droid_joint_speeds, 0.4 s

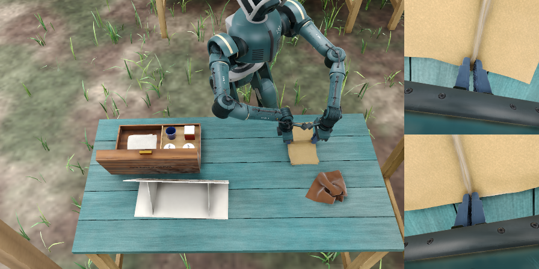R joints 89 36 -111 100 83 -57 11, 471 -117 21, 12 17 -98, 82 -57 0, 3. L joints 82 3 -100 51 102 -74 -79, 542 -14 23, -11 -16 -98, -83 56 0, 8. Torso joints 369. Base. Camera 1128 -996 1558, -50 29 -82, 56 83 -4

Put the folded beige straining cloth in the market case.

[0.00, 0.00, 0.00, 0.00, 0.00, -0.01, 0.00, 1.00, 0.00, -0.01, 0.01, -0.01, 0.00, -0.01, 0.00, 0.95, 0.000, 0.000, 0.000, 0.000]
